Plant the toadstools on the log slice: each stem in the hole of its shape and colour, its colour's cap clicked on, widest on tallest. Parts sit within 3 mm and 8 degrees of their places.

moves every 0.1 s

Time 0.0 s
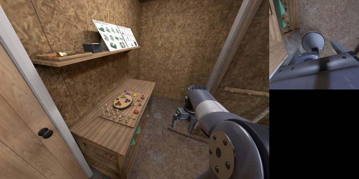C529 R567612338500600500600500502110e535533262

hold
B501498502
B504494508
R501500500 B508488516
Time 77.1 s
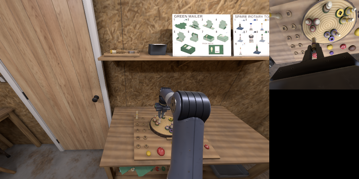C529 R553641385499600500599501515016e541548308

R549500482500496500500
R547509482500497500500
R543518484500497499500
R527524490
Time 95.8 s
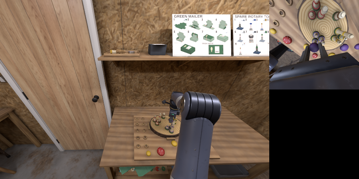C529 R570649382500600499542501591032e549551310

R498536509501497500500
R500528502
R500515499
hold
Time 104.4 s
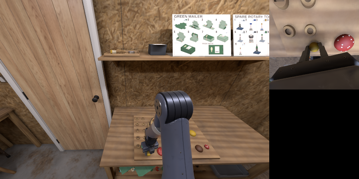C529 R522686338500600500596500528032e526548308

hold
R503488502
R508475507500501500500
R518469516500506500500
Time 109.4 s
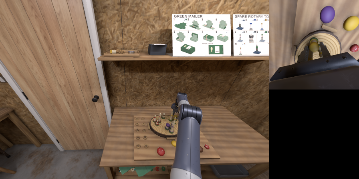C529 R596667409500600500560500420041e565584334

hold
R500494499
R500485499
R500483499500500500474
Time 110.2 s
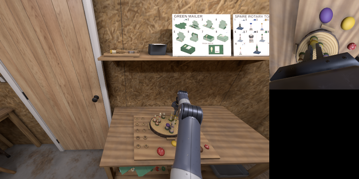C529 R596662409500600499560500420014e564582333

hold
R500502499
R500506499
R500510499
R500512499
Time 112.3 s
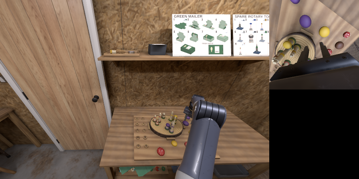C529 R614658384500600500575500434045e571567319

R530514457500489500500
R529516457500489500500
R529518456499488500500
R529519458499488500500
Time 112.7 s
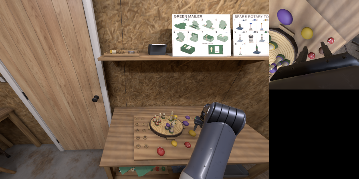C529 R627666365499600500586500449048e578564311

R528523460500489500500
R525526463500490500500
R519526472500493500500
R511523484500497500500
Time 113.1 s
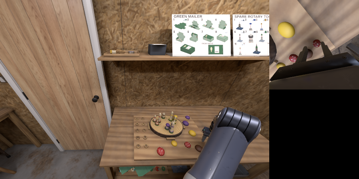C529 R637677351499600500592501460048e586567306

R504514493
hold
R499499500500500499500
hold
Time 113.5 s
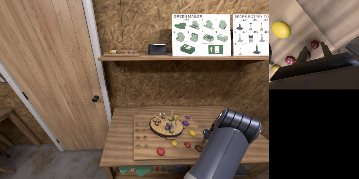C529 R637680350499600500592500460048e587568306

hold
hold
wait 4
R500507499
R500514497
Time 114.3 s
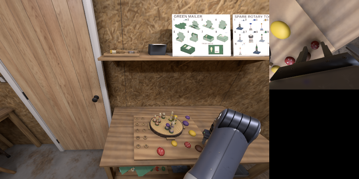C529 R637682350499600500592500460048e588569306

R499515496
R500511497
R500507498
hold
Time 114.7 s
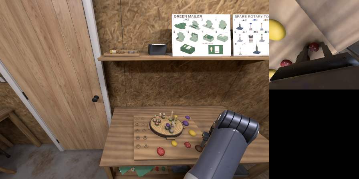C529 R637686349499600500592500460048e589571307

hold
R499499500500500500460
R499499500500500500460
R499499499500500500460
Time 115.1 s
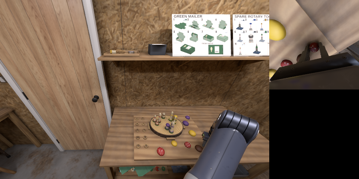C529 R637686349499600500592500460033e589571307

R500499499500500500466
hold
hold
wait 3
R498488500
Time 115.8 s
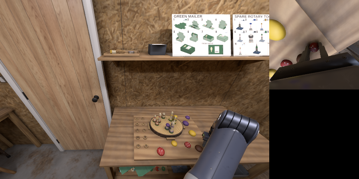C529 R637686349499600500592500460033e589571307

R496475501
R488464505500499500500
R479459510500498500500
R471462514500498500500
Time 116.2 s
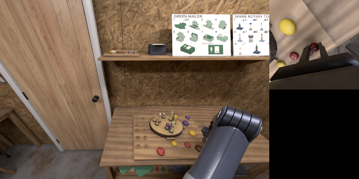C529 R632672352500600500592500461033e583563305

R466467517500498500500
R462471519500498500500
R460474520500497500500
R459478520500497501500
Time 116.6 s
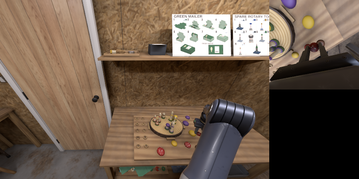C529 R616659360500600500594500465033e571555304

R459480521500498501500
R458482522500498500500
R457484523500497500500
R456487522500497501500
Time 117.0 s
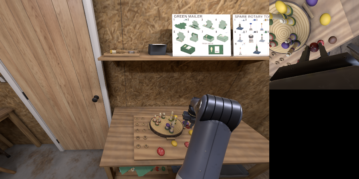C529 R598651370500600499595500468033e561551306

R456489522500498501500
R456491523500498500500
R456493523501497500500
R455496523501497500500
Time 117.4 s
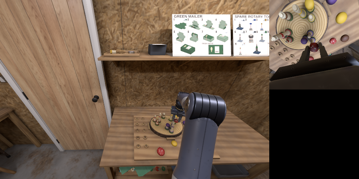C529 R578647381500600499596500472033e552551309

R456499523500498500500
R456504523500498501500
R457510523500497501500
R462520519
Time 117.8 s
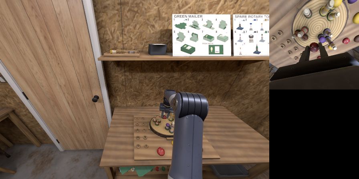C529 R559649391500600499597500476033e545554316

R468528516501498500500
R481529510
R493524503
R499513500
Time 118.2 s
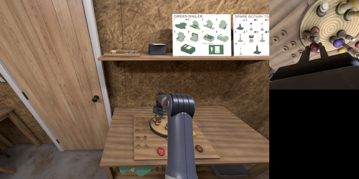C529 R549661396500600500597500477033e541560323

R500504499
R500499499500500500500
hold
hold
R501499499
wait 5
R501499498
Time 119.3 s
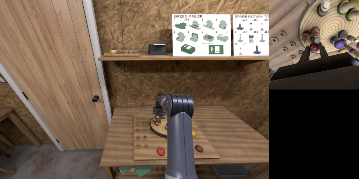C529 R549662396500600499597500477033e541561323

hold
hold
hold
R500502500
R500505500
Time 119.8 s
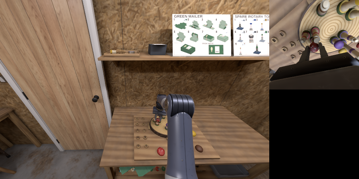C529 R549663396500600499597500477033e541561323

R500506500
R500506499
R500507499
R501507499
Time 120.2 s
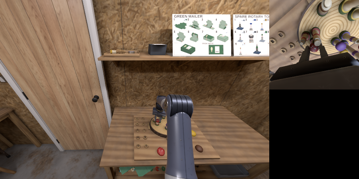C529 R549666396500600499597500477033e541562325

hold
hold
R500502499500500500510
R500502499500500500508
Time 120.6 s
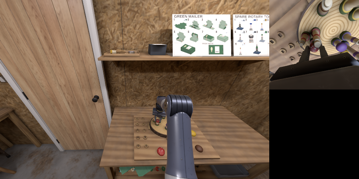C529 R549666396500600500597500477033e541562325

hold
hold
R500497499
R500488498
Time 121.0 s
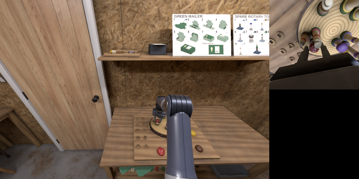C529 R549667396500600499597500477041e541562325

R500481498
R501486498
R501495499
hold
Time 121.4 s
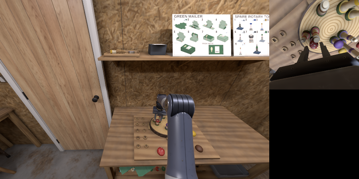C529 R550662396500600499597500477041e541560323

R500499499500500500474
hold
hold
hold
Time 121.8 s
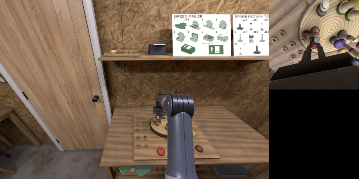C529 R549662396500600499597500477018e541560323

hold
hold
R500500499
R500504499
R500508499
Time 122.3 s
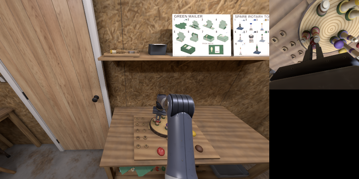C529 R549662396500600499597500477015e541561323

R500510499
R500514499
R500514499
R500513498
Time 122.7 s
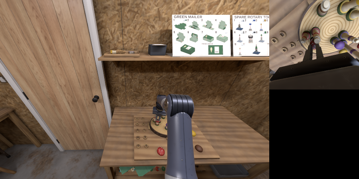C529 R549663397500600500597500477014e541561324

R500507498
R500502498
R501501499
R501501499
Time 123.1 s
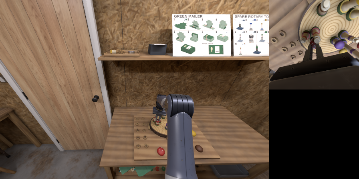C529 R549663396500600500597500477015e541561323

hold
hold
R501488498
R504473496500500500540
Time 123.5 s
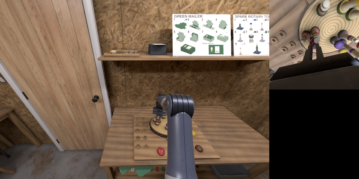C529 R550661396500600499597500477015e541560323

R513461490500501500540
R523460483500501500540
R534468475500501500538
R541481471500502500500
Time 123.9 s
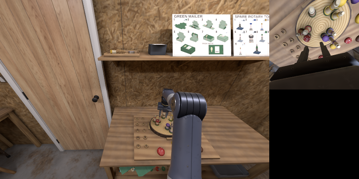C529 R559645389500600500597500476046e544552313

R545492468
R545500468500501500500
R545506468500502500500
R545510468
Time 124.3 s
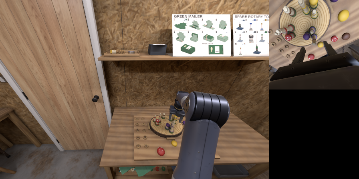C529 R579645376499600500596501473066e552548305

R544514469500501500500
R542517470499502500500
R541521471
R541523471500501499500
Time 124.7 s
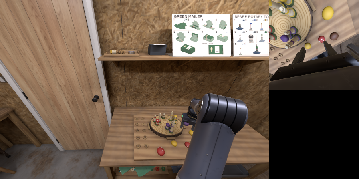C529 R598652362499600499596501471066e560548301

R540527472500502499500
R538530474
R534534476500501500500
R529537479500501500500
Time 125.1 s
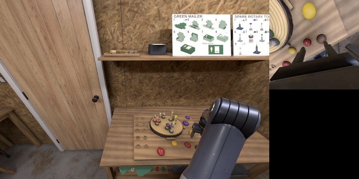C529 R615666351499600500595501469066e572553302

R519535486
R509528493
R503516497
hold
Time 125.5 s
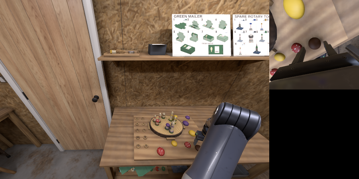C529 R620678347499600499595501469066e578559304

hold
R499499500
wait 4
R499500500
hold
hold
hold
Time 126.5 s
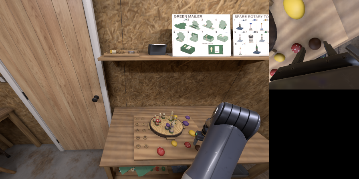C529 R620678347499600499595501469066e578559304

R499508498
R500517497
R500518497
R500514498
